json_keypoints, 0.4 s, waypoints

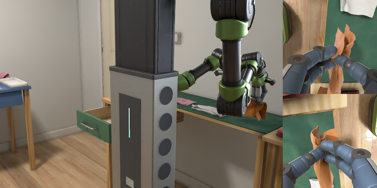R 574 -82 935, 12 0 -99, -99 3 -12, 0, tips 0 -16 142, 12 -5 143, -12 -3 143. L 575 92 935, 12 0 -99, 99 2 12, 0, tips 0 15 143, 12 2 144, -12 4 144. Base. Camera -820 -828 1337, 63 74 -24, 76 -64 0
{"right": {"points": [559.2, -82.2, 1054.1, 583.8, -82.2, 936.2, 563.9, -81.5, 933.7], "thumb": [0.0, -15.8, 142.3], "index": [11.5, -4.8, 143.0], "middle": [-11.5, -3.1, 143.4]}, "left": {"points": [560.7, 92.1, 1054.2, 584.8, 92.5, 936.3, 565.0, 92.1, 933.9], "thumb": [0.0, 14.9, 143.2], "index": [11.5, 2.2, 143.9], "middle": [-11.5, 3.7, 144.4]}, "base": [0.0, 0.0, 0.000]}

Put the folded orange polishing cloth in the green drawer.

{"right": {"points": [383.8, -85.4, 1080.2, 413.0, -85.6, 963.4, 393.3, -84.9, 960.1], "thumb": [0.0, 7.4, 130.3], "index": [11.5, -20.7, 132.7], "middle": [-11.5, -19.6, 133.1]}, "left": {"points": [385.7, 89.0, 1079.7, 414.6, 89.2, 962.8, 394.8, 88.7, 959.7], "thumb": [0.0, -10.8, 128.5], "index": [11.5, 19.2, 133.0], "middle": [-11.5, 22.6, 132.5]}}
